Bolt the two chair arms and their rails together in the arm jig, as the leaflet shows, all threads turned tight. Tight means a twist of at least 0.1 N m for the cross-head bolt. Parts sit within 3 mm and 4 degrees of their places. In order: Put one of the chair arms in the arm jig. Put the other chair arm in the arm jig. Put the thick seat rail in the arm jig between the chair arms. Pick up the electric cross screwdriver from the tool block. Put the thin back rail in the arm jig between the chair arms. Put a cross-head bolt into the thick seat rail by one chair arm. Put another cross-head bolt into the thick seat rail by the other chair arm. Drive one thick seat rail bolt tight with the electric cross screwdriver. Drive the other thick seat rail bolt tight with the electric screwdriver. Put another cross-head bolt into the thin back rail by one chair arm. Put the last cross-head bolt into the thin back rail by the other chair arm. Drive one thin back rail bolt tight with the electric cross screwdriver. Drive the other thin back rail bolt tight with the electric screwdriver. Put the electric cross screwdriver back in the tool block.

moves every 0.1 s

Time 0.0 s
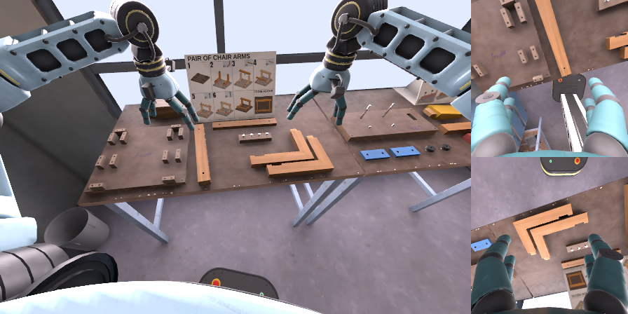C552 R556573345500600500402500519112t519434631i519566631m481566631r481434631e591530278 L455574343500600500598500481111t519566631i519434631m481434631r481566631e397531293 E510551

R500499498 L500499499
E492498
E474493
R501500499 E458489
R501500499 E457489
hold
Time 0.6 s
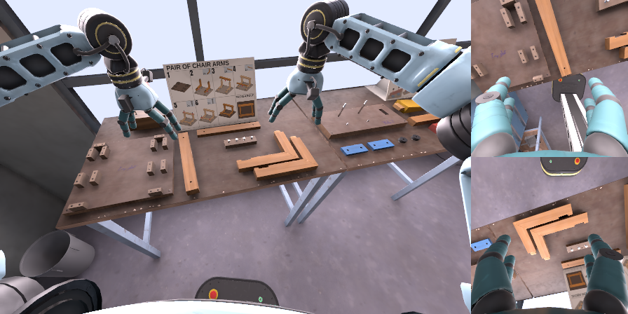C550 R544573350500600500400500509112t519434631i519566631m481566631r481434631e585530287 L443575337500600500600500491111t519566631i519434631m481434631r481566631e391532282 E504550

hold
hold
hold
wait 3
R501498499 L501498498
R501493499e498495501 L501494498e501494501
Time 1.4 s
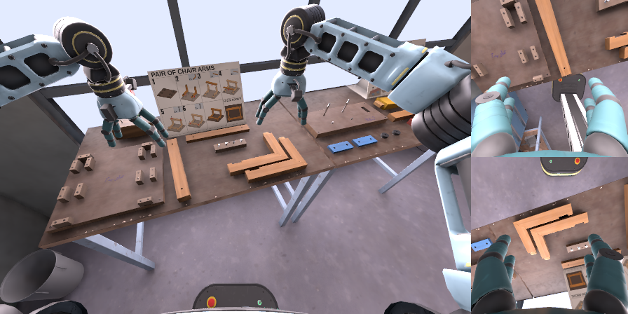C549 R535574353500600500400500501112t519434631i519566631m481566631r481434631e580531293 L435575333500600500600500499111t519566631i519434631m481434631r481566631e388532273 E500549

R501486499e498487501 L501486499e501487501
R500478498e498479501 L501478499e501478502
R500470498e498472501 L501470499e502472502
R501463498e497468500 L501463498e502468502
R501465498e497469500 L501465499e502469502
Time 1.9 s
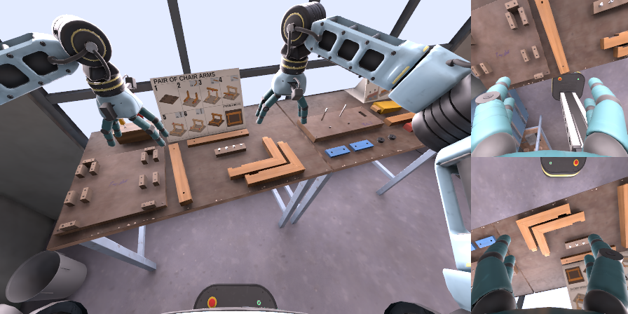C549 R534572353500600500400500501112t519434631i519566631m481566631r481434631e580531293 L435574332500600500600500499111t519566631i519434631m481434631r481566631e388533273 E500549

R501468499e497471501 L500467499e502471502
R501471499e498472501 L500470499e501471502
R500470499e498471501 L500469499e501470501
R500470498e499471501 L501470499e501470501
R501470498e499471501 L501470498e501470501
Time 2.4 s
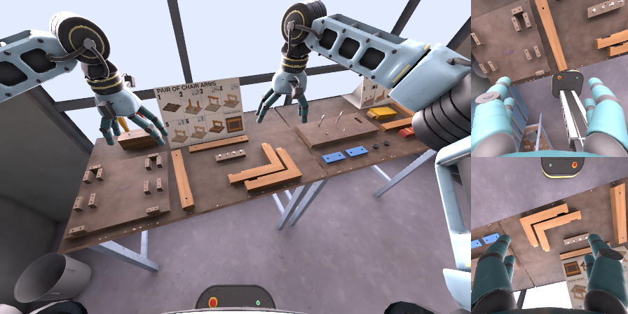C549 R534572353500600500400500501112t519434631i519566631m481566631r481434631e580531293 L435573332500600500600500499111t519566631i519434631m481434631r481566631e388533273 E500549

R501470498e499471501 L501470498e501470502
R501469499e498470501 L501469498e501469501
R501471499e498470501 L501471499e501470501
R501476499e499473501 L501476499e501472501
R501484498e500482501 L500484499e501481501
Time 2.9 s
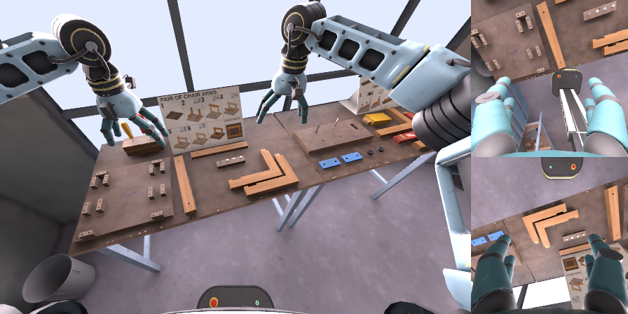C549 R535573353500600500400500501112t519434631i519566631m481566631r481434631e580530293 L435574332500600500600500499111t519566631i519434631m481434631r481566631e388532273 E500549

hold
hold
L501498499
hold
hold
B501500500
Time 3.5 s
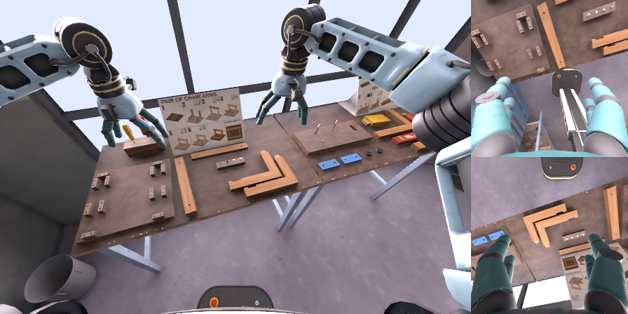C549 R535574353500600500400500501112t519434631i519566631m481566631r481434631e581531293 L435575332500600500600500499111t519566631i519434631m481434631r481566631e388532273 E500549

B505499500
B512498500
B521496500
B529495500
B536494500
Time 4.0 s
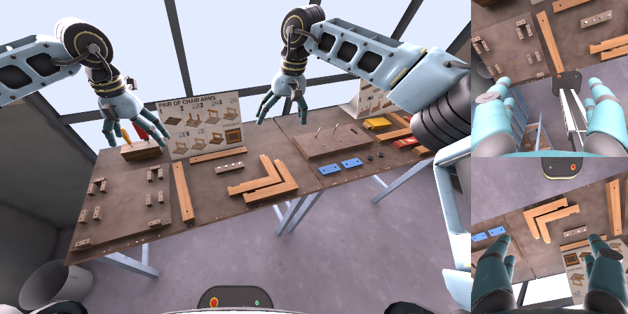C549 R535573354500600500400500501112t519434631i519566631m481566631r481434631e580531294 L435575333500600500600500499111t519566631i519434631m481434631r481566631e388533275 E500549

B542493500
B546492500
B550492500
R501499498 B553491499
B554491499
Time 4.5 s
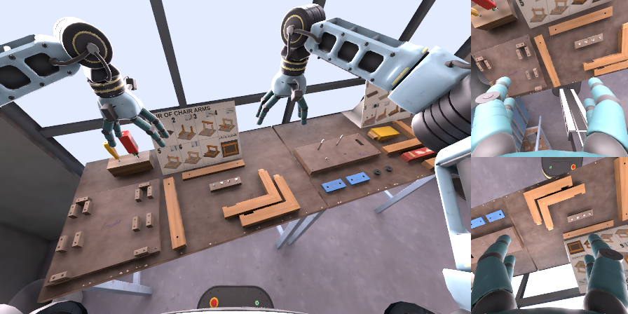C549 R535573353500600500400500501112t519434631i519566631m481566631r481434631e580531290 L435575333500600500600500499111t519566631i519434631m481434631r481566631e387532271 E500549

B553491500
B552492500
B550492500
B546492500
B540493500
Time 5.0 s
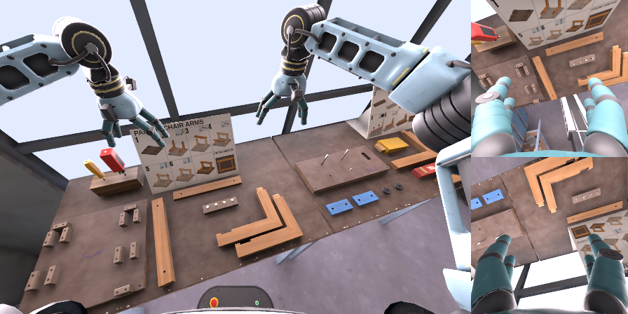C549 R535574353500600500400500501112t519434631i519566631m481566631r481434631e580531290 L435575332500600500600500499111t519566631i519434631m481434631r481566631e387532270 E500549

B534494500
B527496500
B520497500
B512498500
hold
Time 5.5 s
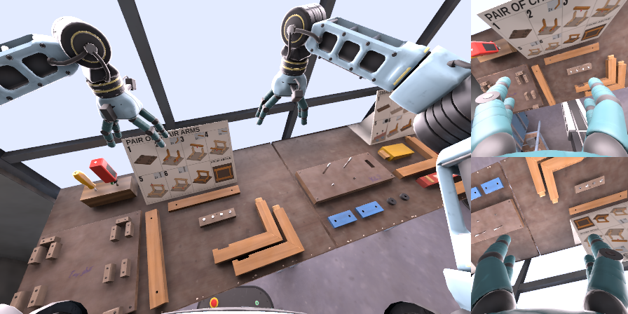C549 R534574352500600499400500501112t519434631i519566631m481566631r481434631e581530291 L435575332500600500600500499111t519566631i519434631m481434631r481566631e387532272 E500549

hold
hold
hold
hold
hold
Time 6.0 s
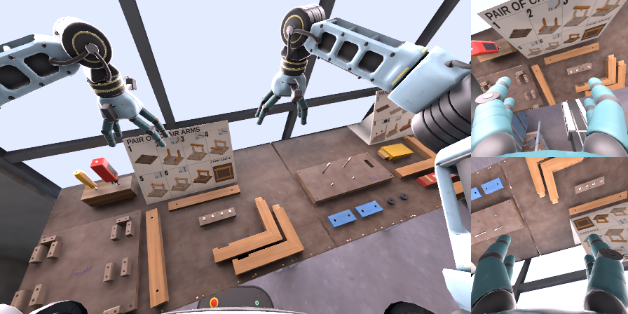C549 R535573353500600500400500501112t519434631i519566631m481566631r481434631e580531293 L435575333500600500600500499111t519566631i519434631m481434631r481566631e388532273 E500549

hold
hold
hold
R497505492500496500500t500509500i500491500m500491500r500509500 L500499499500496500500t500490500i500510500m500510500r500490500
R493513487500491500500t500512500i500488500m500488500r500512500 L499500501500490500500t500488500i500512500m500512500r500488500
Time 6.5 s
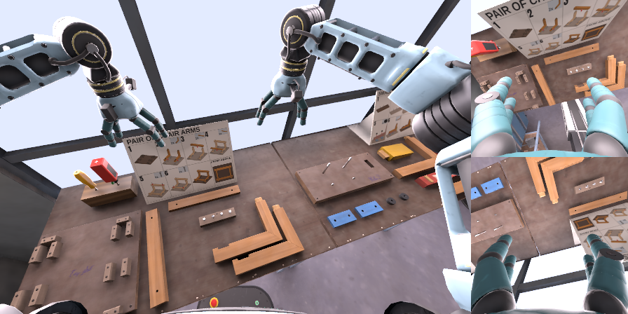C549 R534574353500600500400500501112t519436631i519564631m481564631r481436631e581531293 L435575333500600500600500499111t519564631i519436631m481436631r481564631e388532273 E500549

R485528474500482500500t500511500i500489500m500489500r500511500 L497501503500479500500t500489500i500511500m500511500r500489500
R476541462500473500500t500511499i500490499m500490499r500510499 L496502504500469500500t500489500i500511500m500511500r500489500
R469554449500464500500t500511500i500489500m500489500r500511500 L494502506500459500500t500489500i500511500m500511500r500489500
R463562440500457501500t500511500i500489500m500489500r500511500 L493502507500451500500t500489500i500511500m500511500r500489500
R460568435499454501500t500505500i500490500m500490500r500510500 L492503508500447501500t500489500i500511500m500511500r500489500
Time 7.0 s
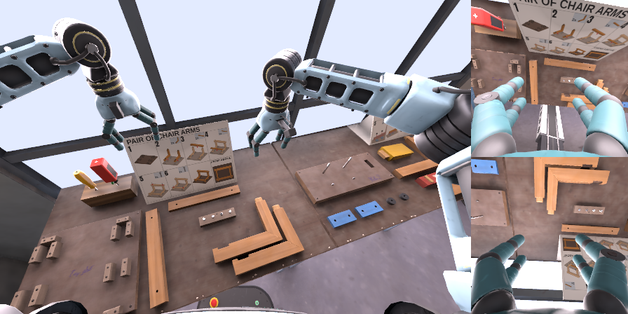C549 R524592337501600501408501460073t519456631i519545631m481545631r481455631e586536292 L433576335501600500589500545072t519543631i519455631m481455631r481545631e388533273 E500549

R459570433499452501500t500505500i500496500m500496500r500504500 L492503508500445501500t500489500i500511500m500511500r500489500e503498503
R458571432499452501500i500496500m500496500r500504500 L492504508500445501500t500489500i500511500m500511500r500489500e503496502
R458571432499451501500t500508499i500490499m500490499r500510499 L492503508500445500500t500495500i500510500m500510500r500490500
R458572432499451501500t500501500i500498500m500498500r500502500 L492503508500445500500t500496500i500505500m500505500r500495500
R458571432499451501500 L492503508501445500500t500497499i500503499m500503499r500497499
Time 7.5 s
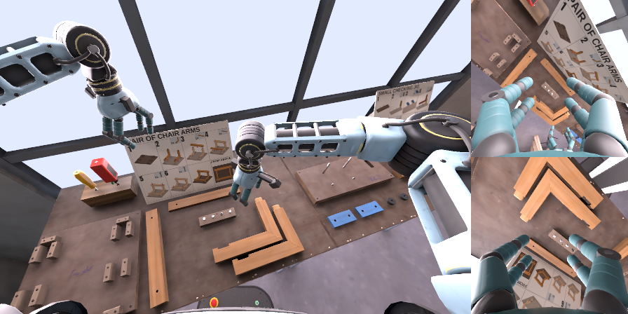C549 R509617315501600500444501417058t519463631i519537631m481537631r481463631e581548295 L430577338500600499543500590049t519533631i519467632m481467632r481533632e389532274 E500549

R458571432500452501500 L492503509501444501500t500490498i500512497m500512497r500488497
R459571432500452501500e452535507 L492503508500444501500t500499500i500501500m500501500r500499500
R460571434500454501500 L492503508500444501500t500502500
R463569438500456501500 L493503508500444500500t500505501
R469563449500463501500 L493503508500445501500e505496504
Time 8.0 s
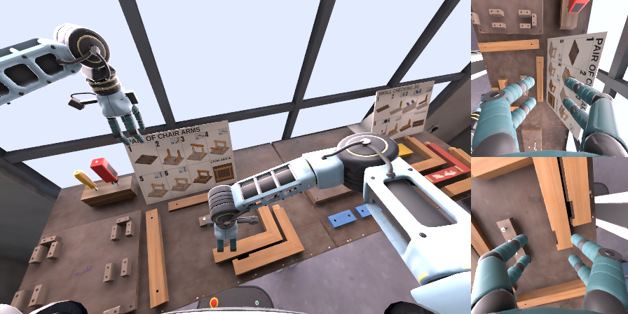C549 R493644291501600500503500400063t519460631i519540631m481540631r481460631e564562298 L426579342500600500470500596044t519530631i519470631m481470631r481530631e390532275 E500549

R477555461500472501500 L493502508500445500500i500499500m500499500r500501500
R486544475500483501500 L493502509500445501500
R494533487 L493502509500444501500
R498520494501496501500 L493503509500445501500
R500510498 L493503508500446501500
